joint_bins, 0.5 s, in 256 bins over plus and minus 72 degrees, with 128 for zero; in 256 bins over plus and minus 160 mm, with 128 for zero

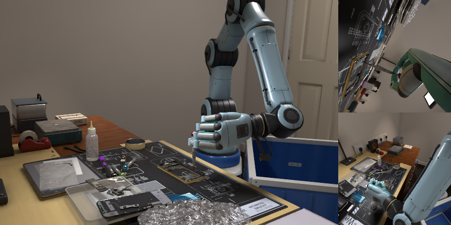R joints -115 0 41 104 94 -86 -119, 297 499 115, 96 -23 -16, 24 97 4, 0, tips 20 45 127, 23 64 129, 8 53 75, -12 51 67, -26 49 61. Camera 180 1314 361, 21 -96 -21, -98 -21 2

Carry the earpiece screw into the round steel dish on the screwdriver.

128 128 128 128 128 128 128 0 128 128 128 128 128 128 128 128 128 128 128 128 128 128 128
